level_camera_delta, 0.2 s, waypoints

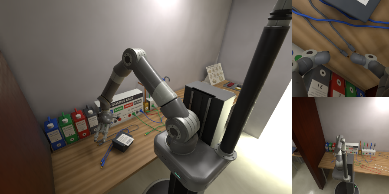R -315 723 778, -10 99 -3, -16 -4 -99, 38, tips 0 -32 158, 30 123 159, 0 30 160, -30 124 157. Base. Camera 841, -1 48 88, 100 1 0

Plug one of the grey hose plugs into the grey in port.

R475510482504467500499t500500500i500502498m500500500r500500500 B500500500
